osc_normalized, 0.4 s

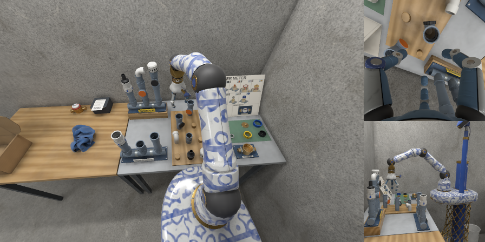R 621 4 215, 0 0 -100, 22 98 0, 80, tips 0 -48 147, 42 24 146, -42 24 147. Base. Camera 14 133 796, 60 -15 -78, -24 -97 0

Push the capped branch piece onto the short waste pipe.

[0.231, -0.441, -0.205, -0.009, 0.002, 0.108, -0.14, 0.000, 0.000, 0.000, 0.000, 0.000, 0.000, 0.000, 0.000, 0.000, 0.000, 0.000, 0.000]
